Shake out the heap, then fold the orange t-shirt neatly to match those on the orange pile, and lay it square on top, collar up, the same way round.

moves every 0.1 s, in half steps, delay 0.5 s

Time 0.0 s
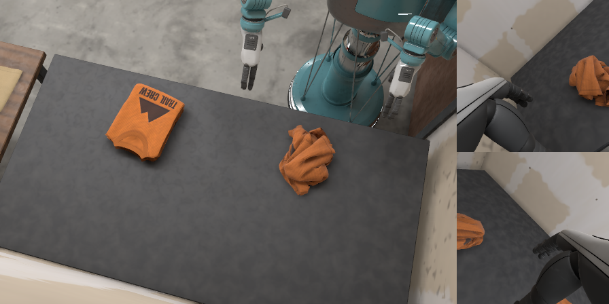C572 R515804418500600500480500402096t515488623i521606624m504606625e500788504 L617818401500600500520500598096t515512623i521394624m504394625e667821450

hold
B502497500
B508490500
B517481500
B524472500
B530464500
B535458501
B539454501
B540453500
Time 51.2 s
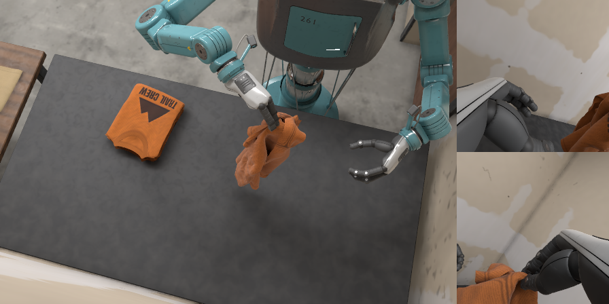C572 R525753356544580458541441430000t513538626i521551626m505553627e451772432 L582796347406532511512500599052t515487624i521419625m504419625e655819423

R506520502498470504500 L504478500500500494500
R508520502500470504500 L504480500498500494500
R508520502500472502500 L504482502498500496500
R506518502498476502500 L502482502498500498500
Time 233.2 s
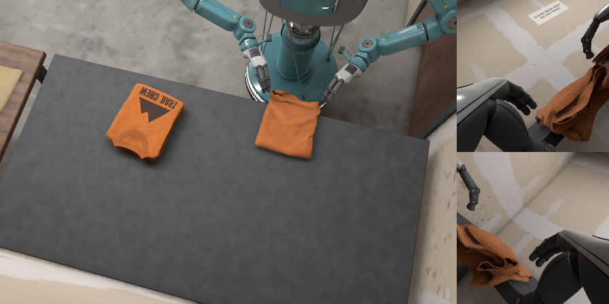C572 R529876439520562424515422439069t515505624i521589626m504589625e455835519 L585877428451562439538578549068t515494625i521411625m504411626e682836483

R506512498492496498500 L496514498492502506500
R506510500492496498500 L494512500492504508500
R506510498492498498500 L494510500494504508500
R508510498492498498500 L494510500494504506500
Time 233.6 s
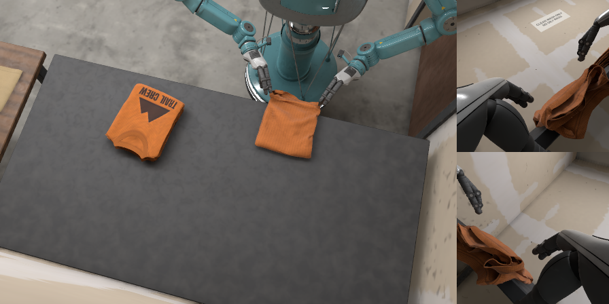C572 R530878439523557421515418445096t515488623i521604625m504606625e457838518 L584880429447557437536582544096t515511623i522397625m504394626e680838483

R508508498490496497500 L494510500494502506500
R506508498490496497500 L494510498494502506500
R506506496492496498500 L494510498494504506500
R508506496492496498500 L494508498494504506500
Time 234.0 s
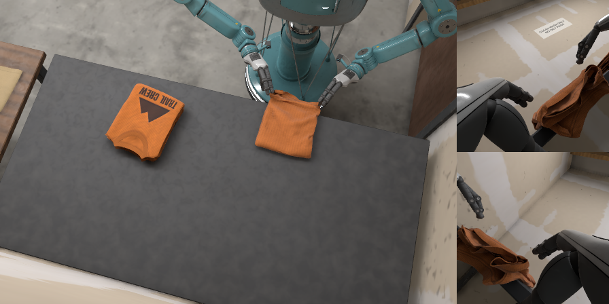C572 R531880439526551418515414451096t515488623i521604625m504606625e459839517 L583883428443551435533586538096t515512623i522395624m504394626e677840482

R508506498492496498500 L492508500494504506500
R508506498492498498500 L492506500494504506500
R508504496492498498500 L492504498494502504500
R508504494 L490502493
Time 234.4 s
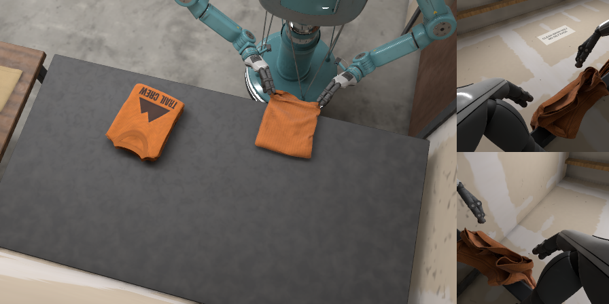C572 R533882438529545416515411457096t515488623i521604625m504606625e462842516 L581885428439545435530589533096t515512623i522395624m504394626e674843481

R507502490 L489504491500500502500
R507502488 L487502489
R509502485 L485502487
R509502481 L483502481
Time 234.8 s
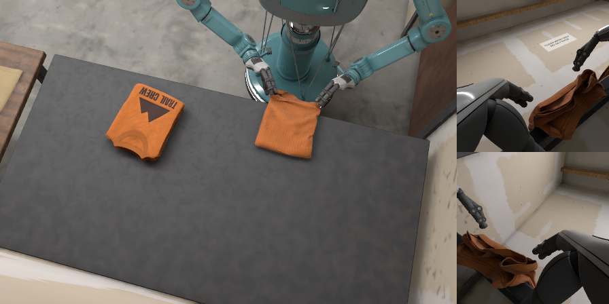C572 R534883437532539414514408463096t515488623i521604625m504606625e465844514 L580886428435539434527592528096t515512623i522395624m504394626e671844480

R507502476 L481502479
R508502474 L479502477
R508502474 L479502477
R508502474 L477500477
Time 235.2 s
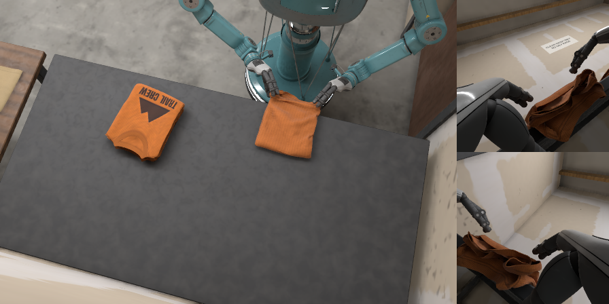C572 R536884435533537413514407465096t515488623i521604625m504606625e467845512 L577887426435537434526593527096t515512623i522395624m504394626e667846479

R508500474 L477500477
R505500476 L481500481
R505500482 L487500485
L492500492
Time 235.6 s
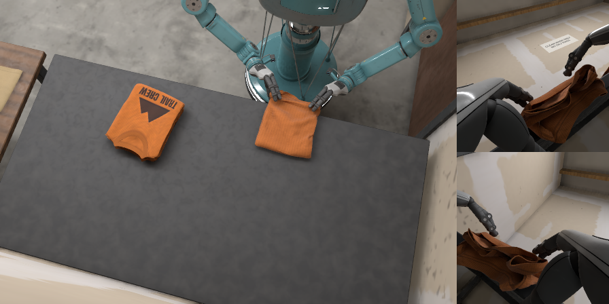C572 R538884430533537413513407465096t515488623i521604625m504606625e470846509 L573887421435537434526593527096t515512623i522395624m504394626e663848476

hold
hold
R500500500
hold
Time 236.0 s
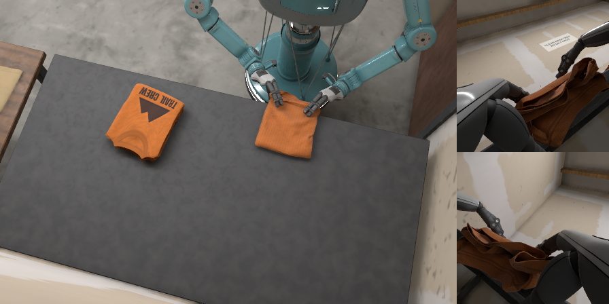C572 R539884426533537413513407465096t515488623i521604625m504606625e472846507 L569887417435537434526593527096t515512623i522395624m504394626e659848474

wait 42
R500498506t500504501i500499500m500499500 L504498506500500498500t500496501i500501500m500501499
R499496512500498498500t500512502i500494501m500493500 L507496512500502498500t500488502i499506501m500507500
R499496512t500517501i500489500m500488500 L507492514t500483502i499512501m500512500
R500494508t500515501m500488500 L505490512t500486500i500514500m500512500
R500492508t500511500i500496498m500488500 L505488510t500489500i500512500m500512500
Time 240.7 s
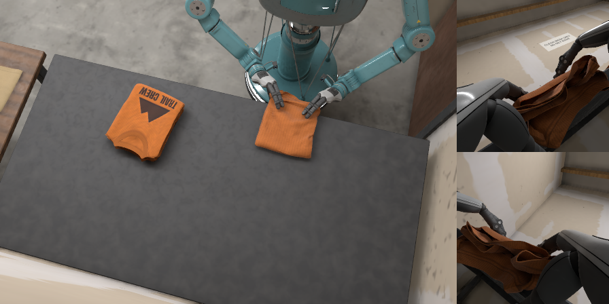C572 R540884424533538413514407465096t515488623i521604625m504606625e472846506 L568887416435537434526593527096t515512623i522395624m504394626e658849474

R500492508t500511500i500494499m500488500 L505488510t500490500i500511500m500512500
R500492508t500513500i500489500m500488500 L505488512t500487500i500513500m500512500
R500492508t500512500i500488500m500488500 L505488512t500488500i500512500m500512500
R499492510t500504500i500488500m500489500 L505488510i500506500m500512500
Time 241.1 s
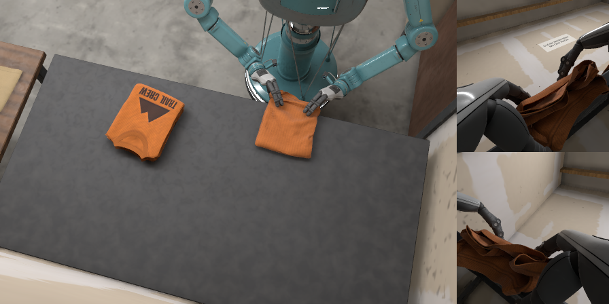C572 R540884426534537414513407465079t515501625i521593627m504597625e471846507 L569886418434538435527593527081t515499625i521404626m504402625e661848474

R501492510t500502500i500495500m500495500 L503488510i500503500m500502500
R500492508t500502500i500495500m500496500 L503488510t501490498i500507499m500503499
R498492506t500502500i500498500m500499500 L504488506t501485497i500512498m500504499
R500492504t501508498i500494499m500496499 L502490504t501486497m500506499
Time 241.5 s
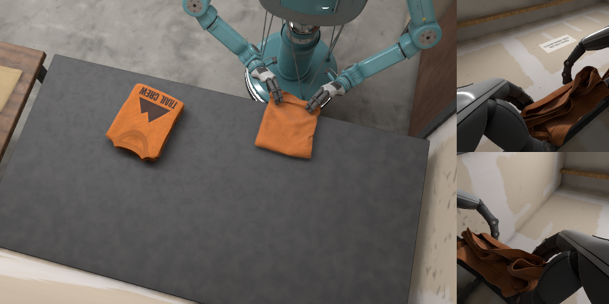C572 R540882428534537414513407465054t515515625i521584625m504583625e470846508 L570883421434538435527593527052t515486625i521420625m504417625e664847476

R500492502t501514497i500490498m500494498 L502490502t501491498i500507499m500506499
R500492502t501514497i500490498m500494499 L502490502t500498500m500504500
R500492502t500508499 L500490502t499502501i500500501
R500494500t500501500i500499500m500497500 L500492500t499504502
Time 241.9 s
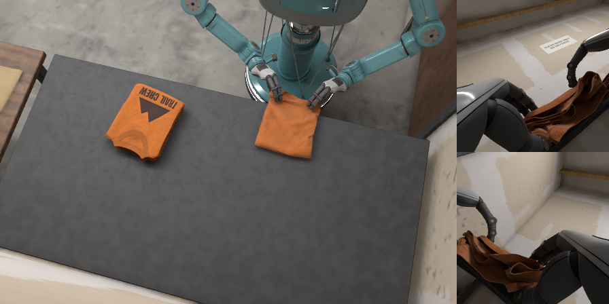C572 R540880430534537414513407465040t515519625i521575625m504574625e468845510 L571880423434538435527593527031t516473623i521430625m504425625e667846477

R500494500t500497501i500501501m500498500 L500492500
R500494500 L500492500t500503501
R498494500t500497501i500501501m500499501 L500494498m500501500
R498494496t499497501 L500494494i500499500
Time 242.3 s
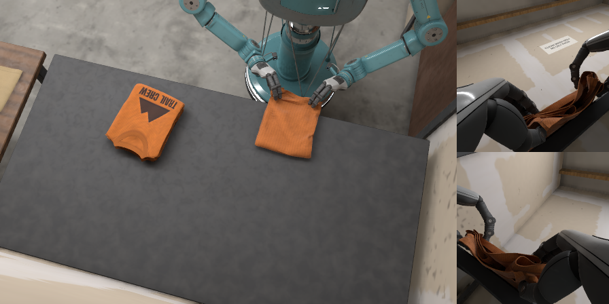C572 R540878431534537414513407465020t516532622i521566624m504569624e467844510 L571879423434538435527593527018t516466622i521436624m504431624e668845477

R498494494 L498494492t500501501m500501501
Lt500502501m500500501
hold
hold
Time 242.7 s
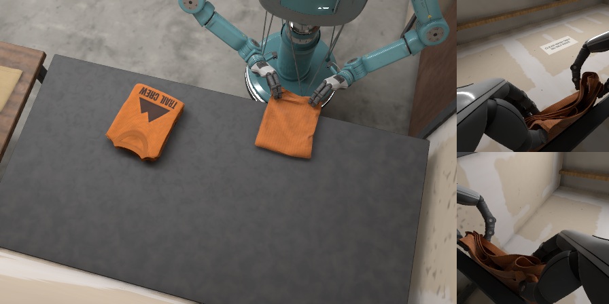C572 R540877431534537414513407465022t516530623i521566624m504567624e467844510 L571877423434538435527593527022t515470624i521435625m504431624e669844477

R500502498t500501500m500499500 L498500496t500498499i500501500m500501499
R498502496t501506499i500496499m500497499e502496492 L498502492t500492498i500505499m500503499
R498502494500502502500t501513497i500492498m500495498e501496490 L498504492t501486496i500509498m500505498
R496504494t501516495i500490497m500494498e502500494 L500504492t501484495i500510497m500505498
R498504496t501513496i500492498 L500502494500498500500i500508498m500505499
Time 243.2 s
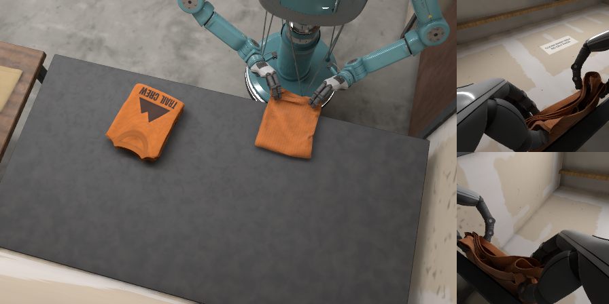C572 R539876430534537414513407465024t515527624i521567625m504566625e466843510 L571876422434538435527593527024t515472625i521434625m504432625e669844477

R498502496i500494499m500496500 L500502494
L500502498t501492498i499506499
Rt501508498i499494499m500496499 Lt501491497i499507498m500503499
Rt501509497i499493498m500496498 Lt501490497
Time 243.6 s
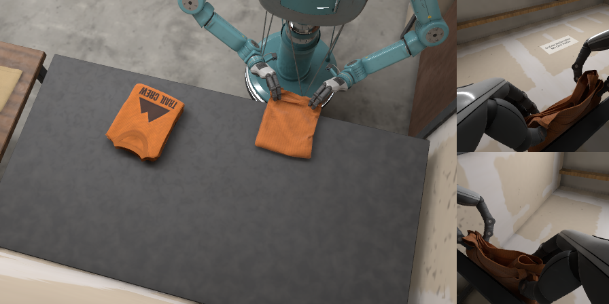C572 R539877429533538413513407465012t516535622i521562624m504563624e466843509 L571877421434538435527593526011t516463622i521440623m504436624e668844476

Rt501510497m500495499 Li500508498m500503500
Ri500493498
Lt501489496m501503499
Rt501511496i500492497m500495498 Lt501488496i499509497m501504499
Rt501512496
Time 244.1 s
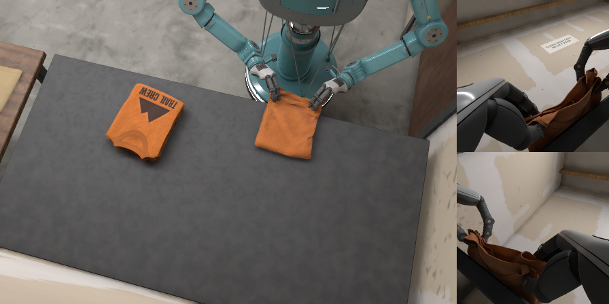C572 R539877428533537413513407465006t516538622i521559624m504560624e467843509 L571877420435538434526593527006t516461622i521442624m504439623e667844476

hold
Lt501487496m500504499
Li500509497
Rm501495498 Lt501487495
R500498500i500492497 Lt501486495i500510497
R498490498504500498500 L500490496504500498500
R498478496512500497500 L500478494512500497500i499511496m500505498
R498462494520500495500 L498462494520500497500
R498452494526500496500 L498452496526500496500
R498446496528498494500 L500446496528502494500
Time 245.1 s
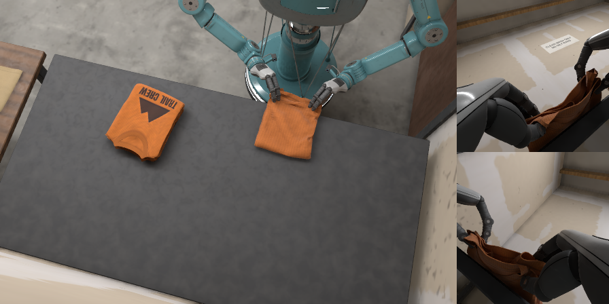C572 R539877428533538413514407465005t516538622i521558624m504559624e467843509 L571877420435538434526593527005t516461623i521442625m505441624e667844476

R500446496528498494500 L500446496528502494500
R500448498528500494500 L500448498528500496500
R500450500530500494500i499492498 L500450500530500496500
R500452500530500494500e475456476 L500452502530500494500
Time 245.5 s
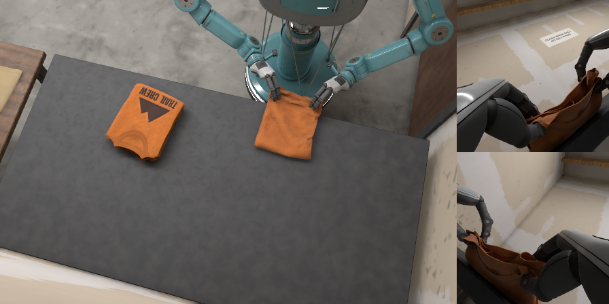C572 R538872427534546418511411455005t516538622i521558624m504559624e463841509 L571872419436546439528589537005t516462623i521443625m504441624e671842476

R500454502530500494500e478452473 L500454504530500494500
R500456502530500494500t501514495i499492497m500495498e482452473 L502456506530500494500
R502456504529500492500e484454473 L504458508530500494500
R500464506526500494500 L503464510526500494500
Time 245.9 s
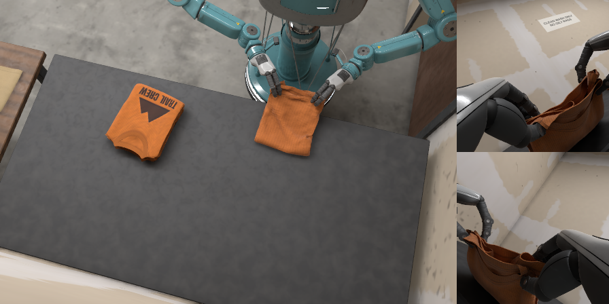C572 R538861427537561430508423437005t516538623i521558624m505558624e457834510 L571861419438561450532578554005t516462623i521443625m504442624e677836475

R500470506522500495500 L502472508522500493500
R502476504518500497500 L502478506516500495500
R502484504512500499500 L502484506512500499500
R500492502506500498500 L502490504508500500500
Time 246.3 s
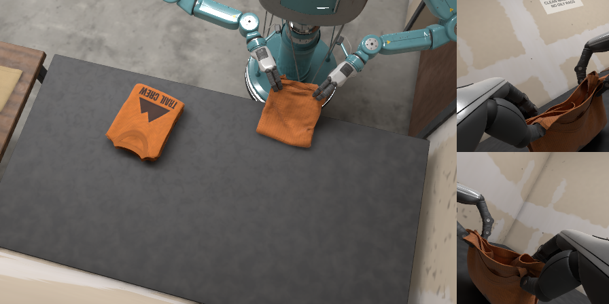C572 R539851428540573444505438422005t516537623i521557624m504558624e452825505 L571851420441573465535562570005t516462623i521443624m504442624e680826467

hold
hold
R500500500
hold
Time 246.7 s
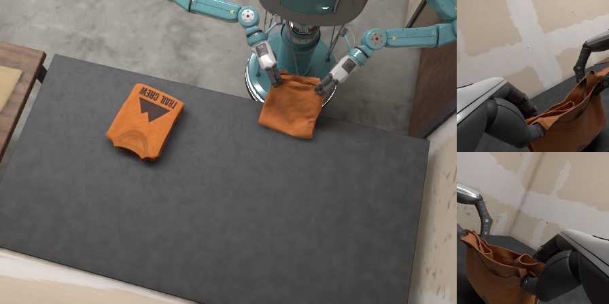C572 R539845430542579456503450413005t515537623i520557624m504558624e450817500 L571846423444579476538550578005t515462623i521443624m504442624e681818462

hold
R500494500e504508508 L500494500e500500504
R500480500e509514521 L500482500e497502516
R500466502e514510529 L500466502e497498524
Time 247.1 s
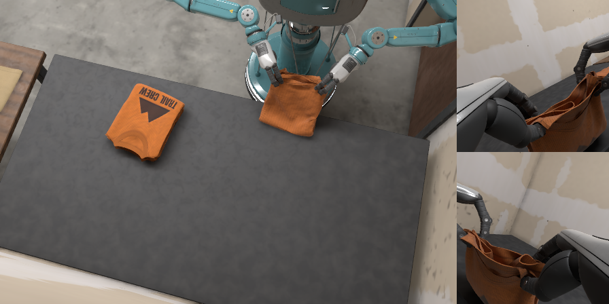C572 R539845430543580457503452412005t515537623i520557624m504558624e450816500 L572845423443580478537548579005t515462623i521443624m504442624e681817461

R500454502e516502529 L500454502e494492526
R500446502e517494525 L500446500e495486524
R500450500e515488521 L500450500e495480520
R500458500e515482517 L500458500498500500500e495478518
R500462500e513480517 L500462500e495478518
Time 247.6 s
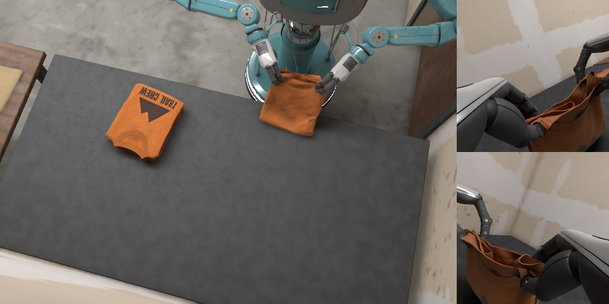C572 R539840430543580457503452412005t515537623i520557624m504558624e451817503 L572841423443580478537548579005t515462623i521443624m504442624e681817464

R500462500e513480517 L500460500e495476516
R500460500e515480515 L500460500e493474514
R500462500e515478515 L500462500e493476516
R500460500e515478515 L500460500e493476516
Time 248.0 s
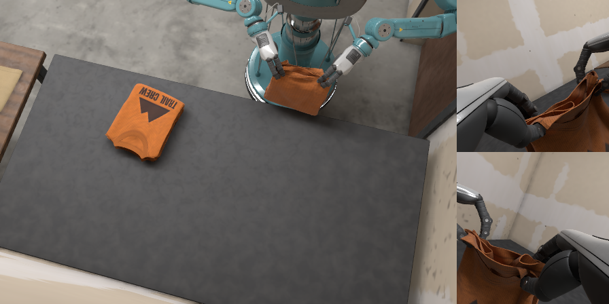C572 R539830430543580457503452412005t515537623i520557624m504558624e454815508 L571830423443579478538549579005t515462623i521443624m504442624e679813468

R500460500e517480515 L500460500e491476515
R500460498e519484515 L500460498e489480517
R500466500e523488519 L500466498502500498500e489484521
R500478500e525494522 L500478500e489490523
